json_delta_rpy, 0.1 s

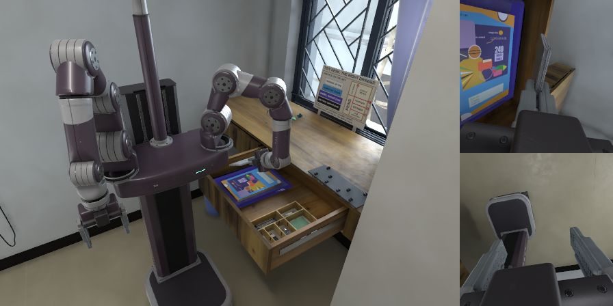R 255 -277 1065, 1 0 -100, 0 -100 0, 94. L 41 378 972, -85 0 -53, -53 1 85, 8. Base. Camera 915 -252 1696, -73 43 -54, 51 86 -1

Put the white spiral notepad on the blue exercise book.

{"left": {"position": {"x": -2.8, "y": 0.2, "z": -17.2}, "grip": 0.00}}
